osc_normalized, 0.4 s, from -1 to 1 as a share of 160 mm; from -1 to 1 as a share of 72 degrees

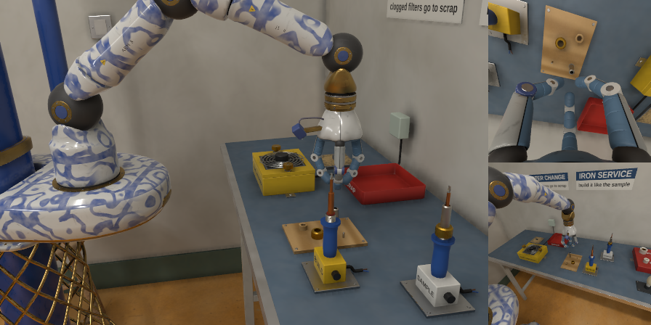R 619 -27 117, -1 -1 -100, 0 100 -1, 22, tips 0 -19 146, 16 9 146, -17 10 147. Base. Camera 567 -866 474, -15 92 -35, 99 15 -5

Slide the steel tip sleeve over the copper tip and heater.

[0.000, 0.019, -0.213, 0.000, 0.000, 0.000, 0.69, 0.000, 0.000, 0.000, 0.000, 0.000, 0.000, 0.000, 0.000, 0.000, 0.000, 0.000, 0.000]
